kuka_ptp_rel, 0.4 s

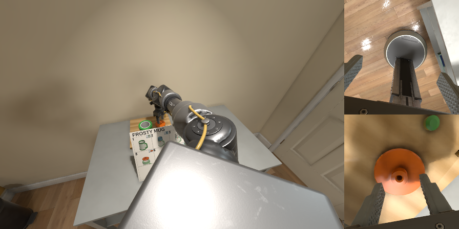R joints 70 50 -123 22 -55 36 81, 461 -722 75, -1 0 -100, -5 -100 0, 52. L joints 137 24 -90 124 -80 46 -166, 362 136 536, 0 0 -100, 0 -100 0, 110. Torso joints 856. Base. Head -67 40. Camera 83 -78 761, 30 -70 -65, -92 -39 0

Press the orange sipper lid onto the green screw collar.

R: PTP_REL {A1 -4.12, A2 -3.33, A3 -6.93, A4 -4.76, A5 8.28, A6 7.51, A7 7.61}
R: GRIP(12.1)
L: PTP_REL {A1 0.03, A2 0.02, A3 0.10, A4 0.16, A5 0.06, A6 0.03, A7 0.20}
